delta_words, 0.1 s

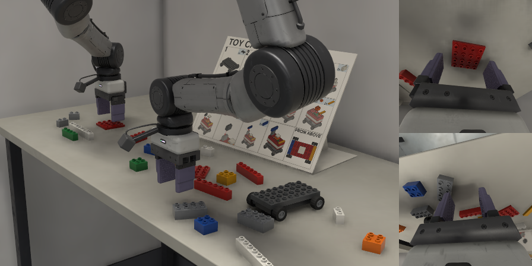R -46 430 1085, 0 100 1, -61 0 79, 52. L -259 449 1661, 1 100 0, -56 0 83, 84. Base. Camera 488, 0 29 96, 100 0 0

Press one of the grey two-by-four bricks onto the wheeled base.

R right 3 up 2 near 13 tipnear 1 ccw 15 tipleft 1 L right 0 B500500500
